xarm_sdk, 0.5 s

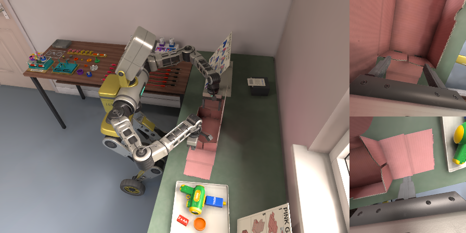R 433 -225 871, 0 -3 -100, -7 -100 3, 0. L 498 100 856, 0 -11 -99, -100 6 -1, 86. Base. Camera 529 -945 1942, -17 64 -75, 98 20 -5
right.set_servo_cartesian([433.3, -224.7, 871.3, 178.5, 0.0, -3.9])
right.set_gripper_position(0)
left.set_servo_cartesian([497.9, 100.4, 856.4, -179.4, -6.5, -93.7])
left.set_gripper_position(666)
base.move(0.0, 0.0, 0.0)

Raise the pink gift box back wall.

right.set_servo_cartesian([460.2, -328.5, 807.4, 178.3, 0.1, -4.0])
right.set_gripper_position(1)
left.set_servo_cartesian([498.5, 101.7, 835.9, -180.1, -5.8, -93.5])
left.set_gripper_position(668)
